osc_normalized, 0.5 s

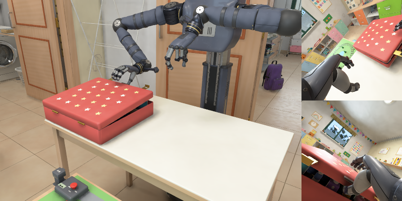R 465 -276 129, 77 0 -64, 64 -1 77, 71, tips 15 4 124, 21 89 126, 4 90 126, -13 90 121, -28 92 108. L 475 54 277, 0 0 -100, -93 36 0, 55, tips 15 -12 125, 24 -81 125, 6 -82 125, -10 -41 66, -22 -39 59. Base. Camera 1341 560 533, -74 -55 -38, -60 80 0

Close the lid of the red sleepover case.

[-0.019, -0.003, -0.104, 0.000, 0.000, 0.000, -0.45, 0.002, -0.008, -0.001, 0.000, 0.000, 0.000, 0.000, 0.000, 0.000, 0.000, 0.000, 0.000, 0.000, 0.000, 0.000, 0.000, 0.000, 0.000, 0.000, 0.000, 0.000, -0.14, 0.000, 0.000, 0.000, 0.000, 0.000, 0.000, 0.000, 0.000, 0.000, 0.000, 0.000, 0.000, 0.000, 0.000, 0.000, 0.000, 0.000, 0.000]
